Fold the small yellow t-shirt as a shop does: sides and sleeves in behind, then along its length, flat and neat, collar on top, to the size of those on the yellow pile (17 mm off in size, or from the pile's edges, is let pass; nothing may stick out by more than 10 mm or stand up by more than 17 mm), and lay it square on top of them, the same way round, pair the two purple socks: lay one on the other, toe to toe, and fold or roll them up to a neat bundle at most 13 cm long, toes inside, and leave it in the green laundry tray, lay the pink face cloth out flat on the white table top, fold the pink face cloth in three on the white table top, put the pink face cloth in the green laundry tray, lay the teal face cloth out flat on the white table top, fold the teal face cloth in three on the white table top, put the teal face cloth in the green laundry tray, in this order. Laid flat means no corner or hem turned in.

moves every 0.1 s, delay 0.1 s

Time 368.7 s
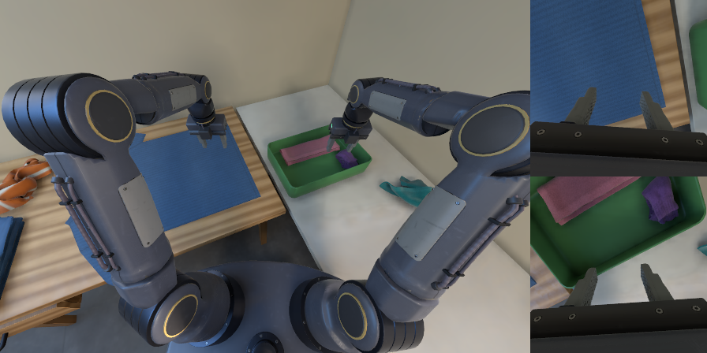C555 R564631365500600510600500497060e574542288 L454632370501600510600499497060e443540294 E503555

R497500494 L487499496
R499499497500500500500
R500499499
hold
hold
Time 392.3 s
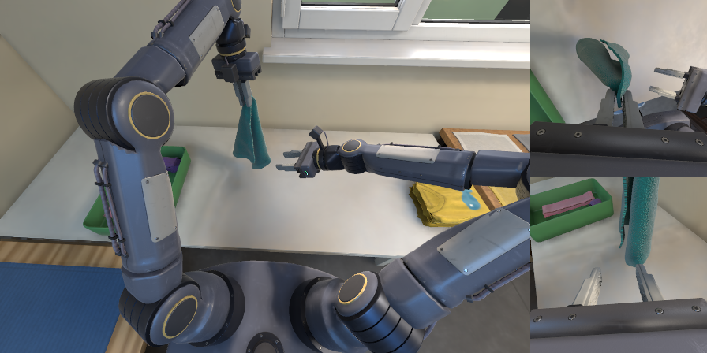C555 R512630352425554538545500589047e606558282 L487590372516598493591483461011e453545303 E503555

R480506499501503501495
R481506499501503502500
R482506500501504502500
R482507502501504502500
R483507504501504501496
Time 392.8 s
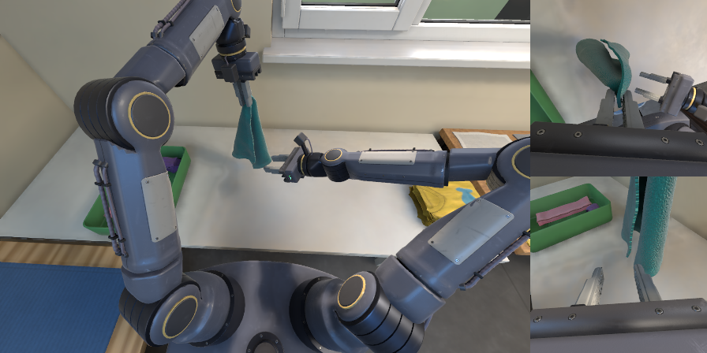C555 R503634352426551544551500586042e604563291 L487590372516598493591483461011e453545303 E503555

R484509509502505501500
R484510512502505502500
R486510513501504502500
R489508512501503502500
R492506509501503501500
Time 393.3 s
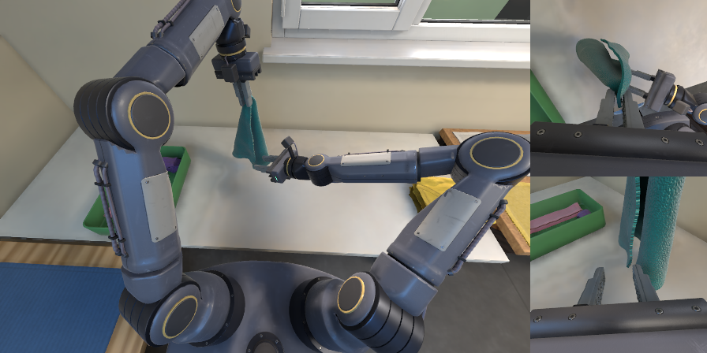C555 R495639357428548550557500582038e601571302 L487590372516598493591483461011e453545303 E503555

R495504506
R497501503
R499500501
hold
hold
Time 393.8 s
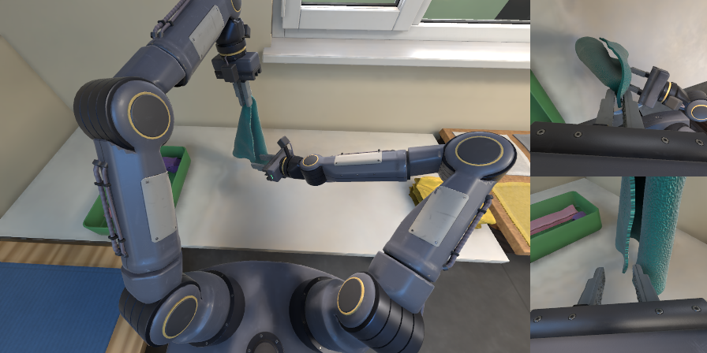C555 R493640360429547552559500581038e599575306 L487590372516598493591483461011e453545303 E503555

hold
hold
hold
R499500500500502500500
R499501501500503500500
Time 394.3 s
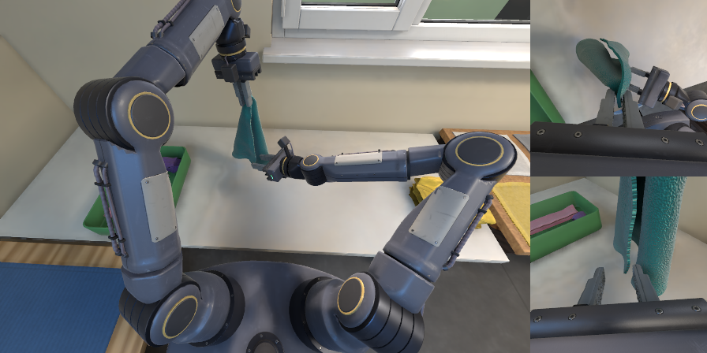C555 R493640360429547552559500581038e599575306 L487590372516598493591483461011e453545303 E503555

R498501501500505500500
R497502503501506500500e497508507
R496503504501507500500
R495503505500508500500
R495503505500509500500
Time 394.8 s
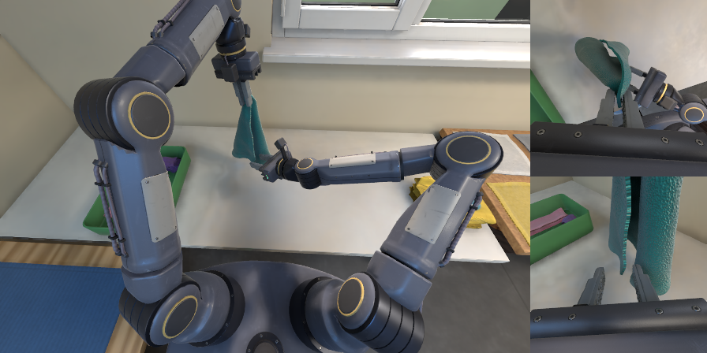C555 R492641362435547559567500574038e597577308 L487590372516598493591483461011e453545303 E503555

R495504505500508500500
R494505505500505500500
R494504506
R494504506
R494504506
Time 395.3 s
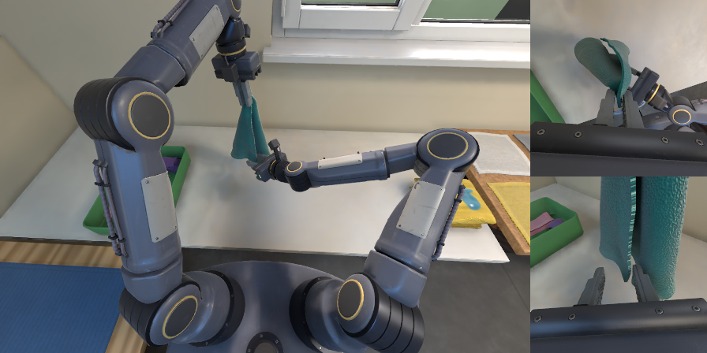C555 R489644366440547565574500568038e592580313 L487590372516598493591483461011e453545303 E503555

R493503505
R493503504
R495503503
R497502502
hold
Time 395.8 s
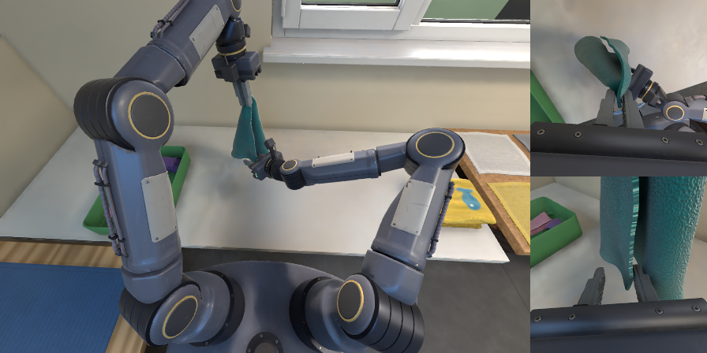C555 R486646368440547565574500568038e589582316 L487590372516598493591483461011e453545303 E503555

hold
hold
hold
hold
hold
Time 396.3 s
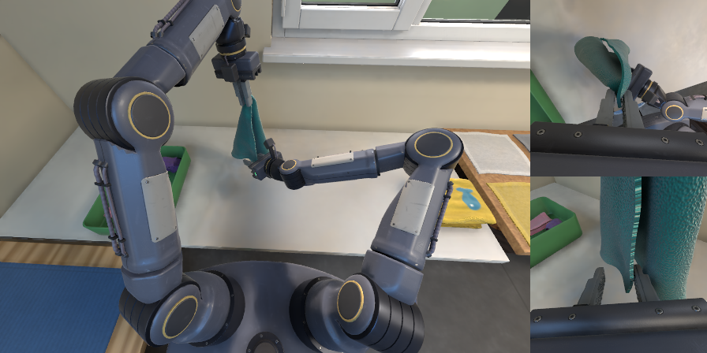C555 R486646368440547565574500568038e589582316 L487590372516598493591483461011e453545303 E503555

hold
hold
hold
hold
hold
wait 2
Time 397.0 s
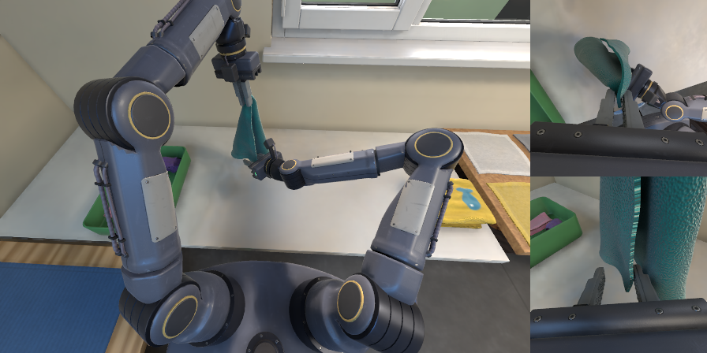C555 R486646368440547565574500568038e589582316 L487590372516598493591483461011e453545303 E503555

hold
hold
R500499499500500500462
hold
hold
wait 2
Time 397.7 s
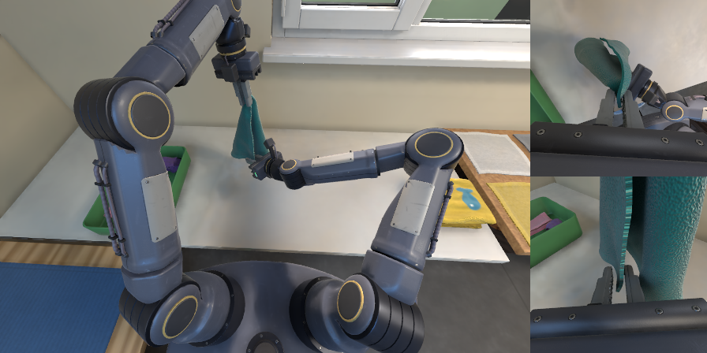C555 R486646368440547565574500568008e589582316 L487590372516598493591483461011e453545303 E503555

hold
hold
hold
hold
hold
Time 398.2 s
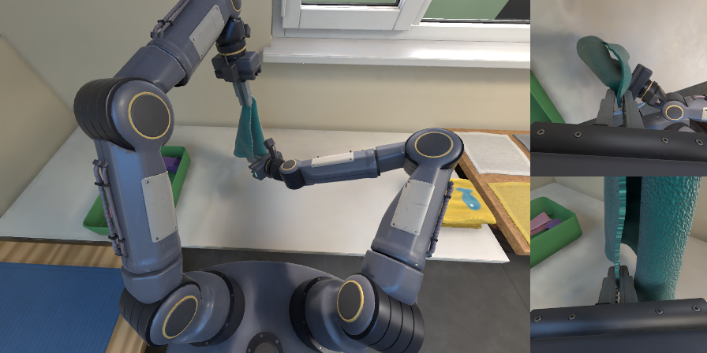C555 R486646368440547565574500568003e589582316 L487590372516598493591483461011e453545303 E503555

hold
hold
hold
hold
hold
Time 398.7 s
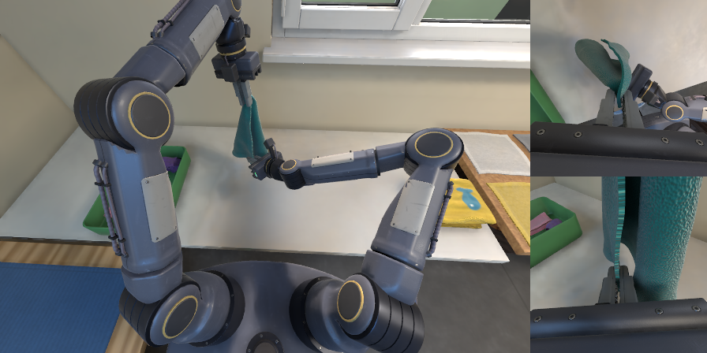C555 R486646368440547565574500568003e589582316 L487590372516598493591483461011e453545303 E503555

hold
hold
hold
hold
hold
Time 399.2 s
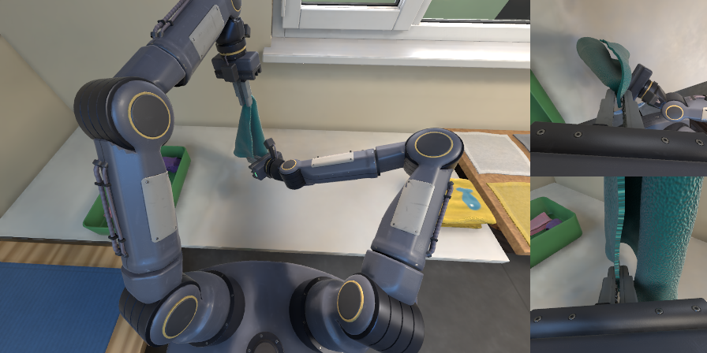C555 R486646368440547565574500568003e589582316 L487590372516598493591483461011e453545303 E503555

hold
hold
hold
hold
hold
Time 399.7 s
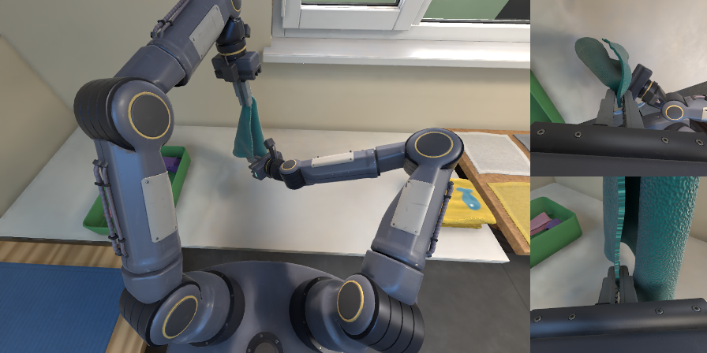C555 R486646368440547565574500568003e589582316 L487590372516598493591483461011e453545303 E503555

hold
hold
hold
hold
hold
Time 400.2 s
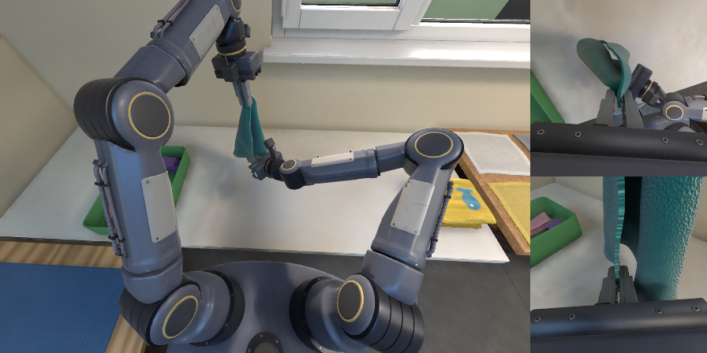C555 R486646368440547565574500568003e589582316 L487590372516598493591483461011e453545303 E503555

hold
hold
hold
hold
hold
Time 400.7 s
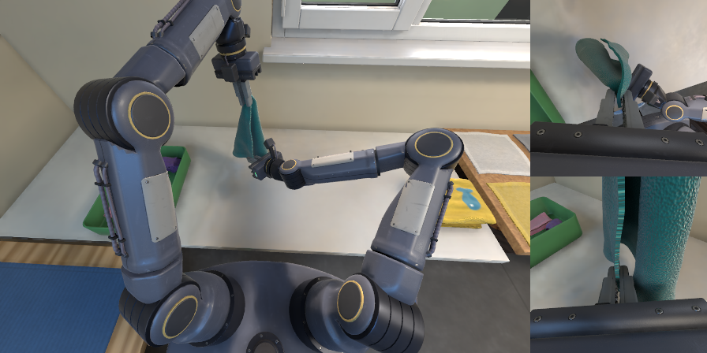C555 R486646368440547565574500568003e589582316 L487590372516598493591483461011e453545303 E503555

hold
hold
hold
hold
hold
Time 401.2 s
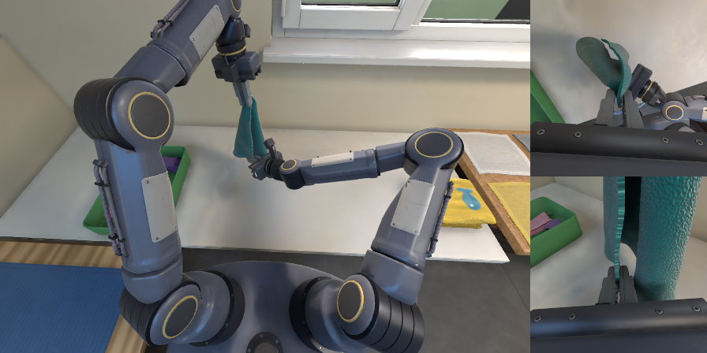C555 R486646368440547565574500568003e589582316 L487590372516598493591483461011e453545303 E503555

hold
hold
hold
hold
hold
R502498500499499499500 L499499499500498500500
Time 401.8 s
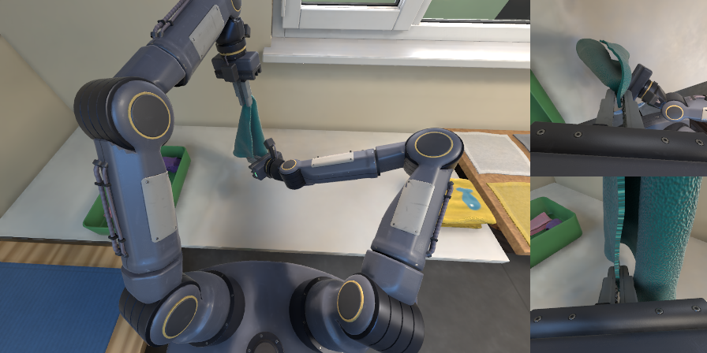C555 R486646368440547565574500568003e589582316 L487590372516598493591483461011e453545303 E503555

R505497501499498498500 L498498500500496501500
R509496501498496497500 L497498501500493501500
R512496502496495496500 L496498502500491501500
R515495503495493495500 L495498503500488501500
R517494503495493494500 L494498504500486501500
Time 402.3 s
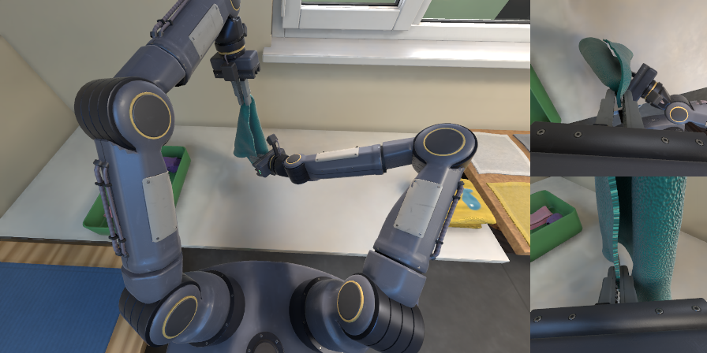C555 R489645369439552560570499571003e589575313 L486590373515599494594484470011e453545303 E503555

R517493503495492494500 L495498504500486501500
R516492503494492494500 L496498503500486502500
R517491504494492493500 L496498503499486502500
R517491504495493493500 L495499503498486501500
R516491504496493493500 L495500504498486501500
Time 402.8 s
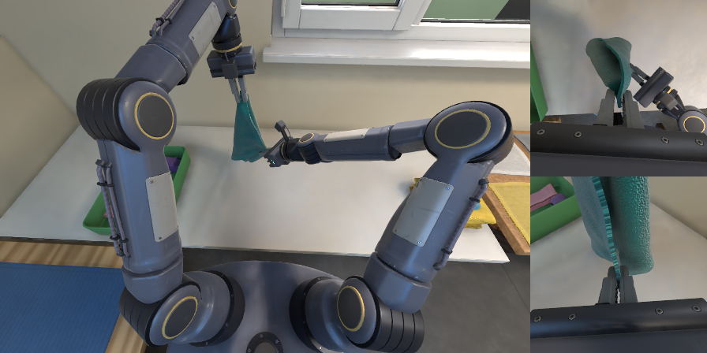C555 R498642372438563546560500580003e578555302 L483589375513599497599486494011e454545303 E503555

R516491504496493493500e475483491 L496501504498486501500
R516490503496492493500 L497501504498486501500
R516490503496492493500 L497502503497486501500
R516491503496493493500 L497503503497486501500
R515490504496493493500 L497503503497486501500
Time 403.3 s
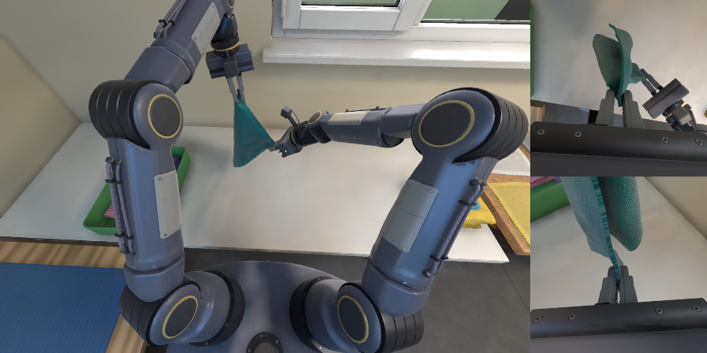C555 R506637374441574533548499587003e567547297 L482590378513599496597488520011e455548306 E503555

R515490504496492492500 L497502503497487500500
R514491503497492492500 L498503503497487499500
R514491503497493492500 L498504503496486499500
R514491503497493493500 L498504503495487499500
R514490504497492493500 L497505504495487499500
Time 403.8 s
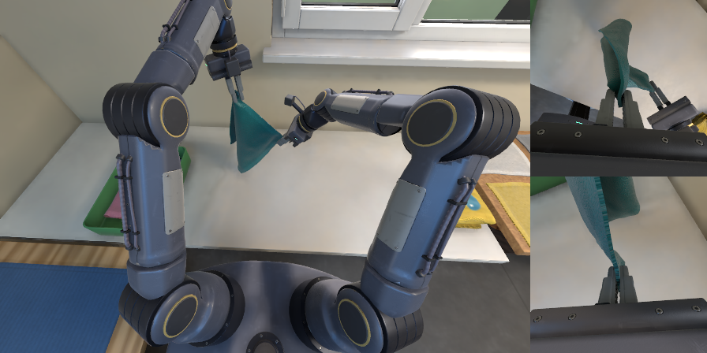C555 R514632376448583521537499593003e563546297 L480592380514599493589490544011e456551309 E503555

R513490504498492492500 L498506504496487499500
R512489503498493492500 L499505503496486499500
R512489503498493492500 L499505502496486499500
R513489503498495493500 L500505503496487498500
R511490504498497493500 L500505503496488497500
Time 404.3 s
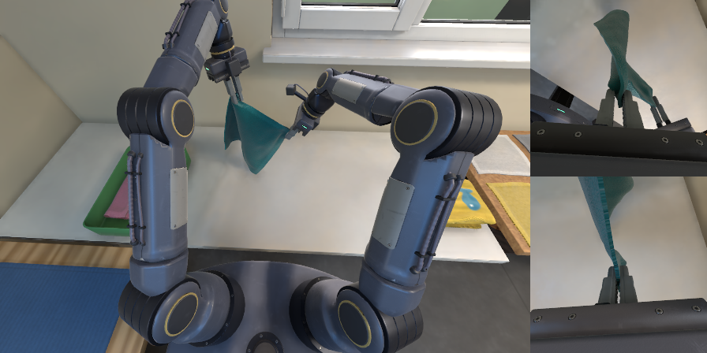C555 R521627379458590511524500597003e560547300 L480595383519598488576493565011e456555314 E503555

R511489503498499493500 L500506502495487496500
R510489503498499493500 L500506502495487496500
R511488503499499492500 L501507503496487495500
R511488504499499492500 L502507503496487495500
R510488504499499493500 L501506502496488496500
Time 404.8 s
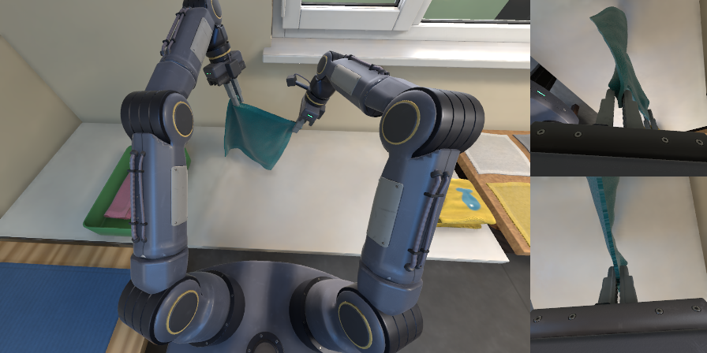C555 R527622381470595506521500598003e557548301 L480599385528595486558495581010e454558316 E503555

R509488504498499493500 L501506502496488496500
R509488503498499492500 L502507503496488495500
R508488503499500492500 L502507503497487494500
R508489503499500493500 L502507502497488493500
R508488503499500493500 L503506502497488493500
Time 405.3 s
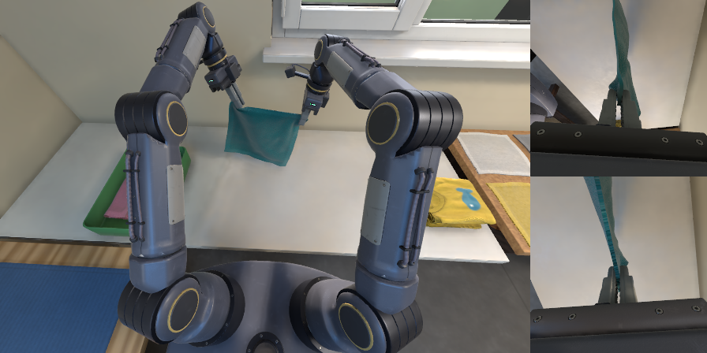C555 R532616383483599504520500598003e553550303 L481603387540591487538497592006e450559317 E503555

R508488503499500493500 L504507503497488493500
R508488503498500493500 L504507503497488494500
R507488503498500494500 L503506502498489494490
R505490502499500494500 L503505501498491495500
R504492501500500495500 L503504501498493496500
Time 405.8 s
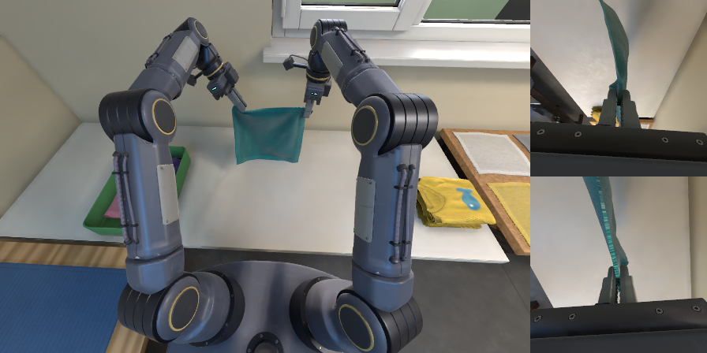C555 R535610386495600501520500598003e549554307 L483606389553584492517499598006e446557315 E503555

R503495500500499497500 L502503500499494498500
R502497500 L500501500
R501498499500500500500
hold
hold
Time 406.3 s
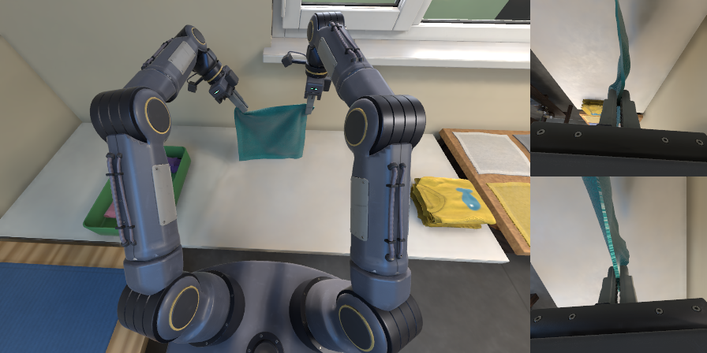C555 R536608386500600500520500598003e547555308 L484608390557582495509500600005e445556314 E503555

hold
hold
hold
hold
hold
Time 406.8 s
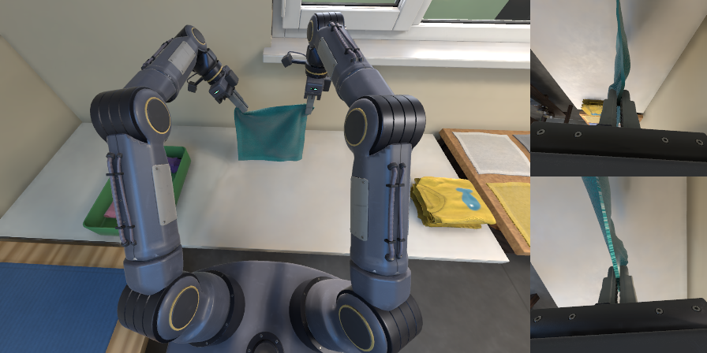C555 R536608386500600500520500598003e547555308 L484608390557582495509500600005e445556314 E503555

hold
hold
hold
hold
hold
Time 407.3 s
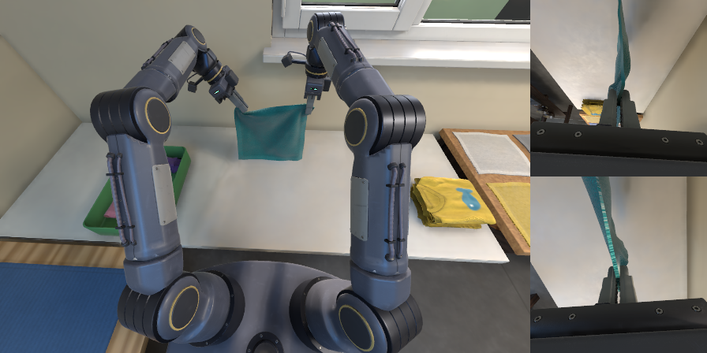C555 R536608386500600500520500598003e547555308 L484608390557582495509500600005e445556314 E503555

hold
hold
hold
R501503500 L499503500
R501508501 L500507501
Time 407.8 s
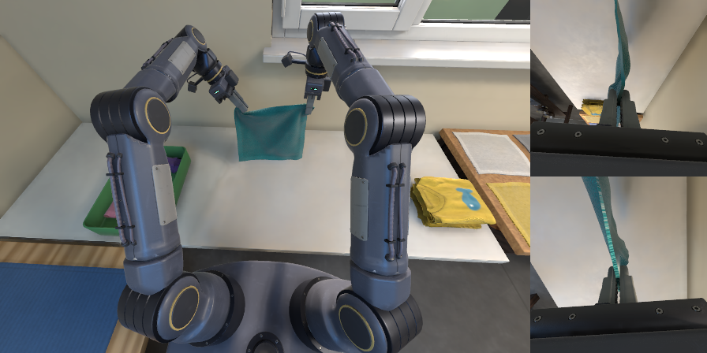C555 R536608386500600500520500598003e547555308 L484608390557582495509500600005e445556314 E503555

R500514502 L500512502
R500517503 L500516502
R500520502 L500519501
R500521500 L500520500500500500500
R500521496 L500519496
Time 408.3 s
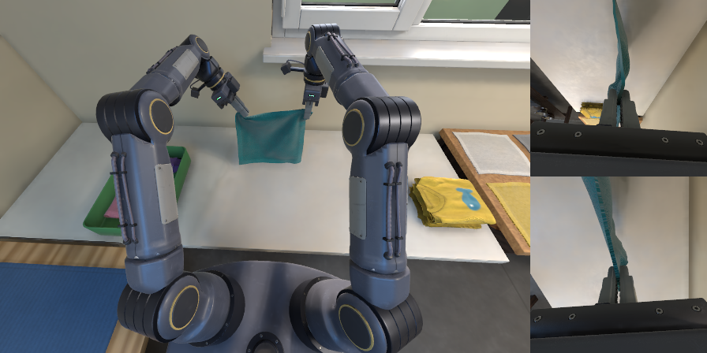C555 R536615388500600500520500598003e547557310 L484615391557582494509500600005e445558316 E503555

R500519492 L500518492
R500517487e498493493 L499517487
R499516484 L499517483
R499515481500501500500 L498516480
R499515478 L499515478
